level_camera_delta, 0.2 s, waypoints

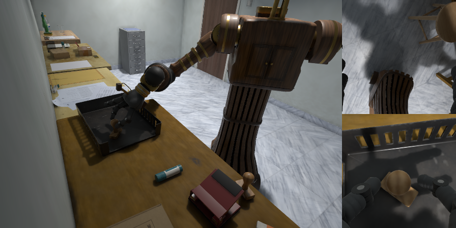R -200 421 636, -64 70 -32, -51 -6 86, 45, tips 0 -32 145, 23 101 131, 0 30 147, -23 102 129. L 773 238 552, -17 95 -25, -97 -21 -14, 126, tips 0 76 145, 23 -74 147, 0 -74 147, -23 -74 147. Camera 1285, 2 51 86, 100 -5 0

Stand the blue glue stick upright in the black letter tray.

R509474497499500499501t500499500i500502498m500501500r500500500 L500500500
